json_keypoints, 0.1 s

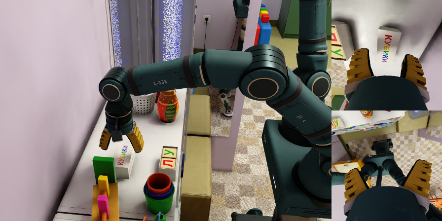R 369 -136 417, 0 0 -100, 0 -100 0, 87. L 651 197 76, 0 0 -100, 100 -1 0, 66. Camera 465 868 679, 8 -81 -58, -99 -10 1
{"right": {"points": [369.0, -136.4, 536.9, 368.9, -82.9, 416.9, 368.9, -189.9, 416.9]}, "left": {"points": [650.1, 197.4, 196.0, 693.5, 196.7, 76.1, 607.5, 197.6, 75.9]}}

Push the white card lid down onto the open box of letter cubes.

{"right": {"points": [368.7, -137.1, 536.9, 368.6, -83.6, 416.9, 368.6, -190.6, 416.9]}, "left": {"points": [649.7, 200.4, 193.6, 692.8, 200.5, 73.8, 607.8, 200.8, 73.4]}}
